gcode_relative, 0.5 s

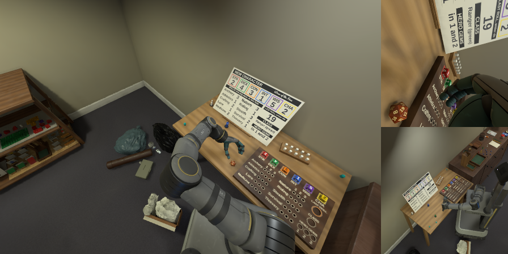R 383 75 838, -51 -44 -74, 65 -76 0, 54, tips 13 7 105, 20 73 105, 5 74 105. Base. Camera 10 183 1482, 58 19 -80, 31 -95 0

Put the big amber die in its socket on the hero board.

G91 G1 X2.5 Y1.9 Z-34.6 A0.4 B0.1 C0.5 S42.4
M100 (thumb) 0.0 0.2 0.0
M100 (index) -0.5 -2.8 0.0
M100 (middle) 0.0 -2.9 0.0
